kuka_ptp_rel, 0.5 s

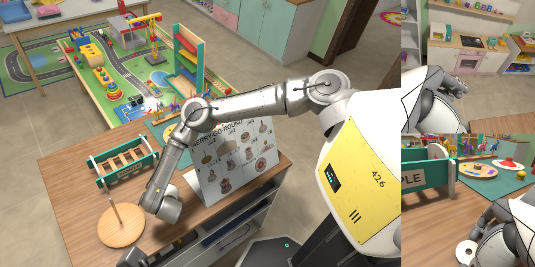R joints 61 33 -96 66 -128 90 10, 593 -304 5, 40 -24 -88, -51 -86 0, 25, tips 15 22 122, 17 80 124, 7 47 80, -11 44 71. L joints 67 58 -28 100 -107 83 -84, 658 140 558, 13 -73 -67, -86 -42 30, 104, tips 9 10 133, 25 -112 135, 7 -113 135, -11 -113 131. Torso joints 845. Base. Camera 540 265 1009, -13 -67 -73, -99 16 3

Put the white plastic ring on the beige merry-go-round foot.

R: GRIP(16.9)
R: SET_thumb({thumb_x -0.1, thumb_y 3.9, thumb_z 0.2})
R: SET_index({index_x 1.2, index_y -8.2, index_z 0.1})
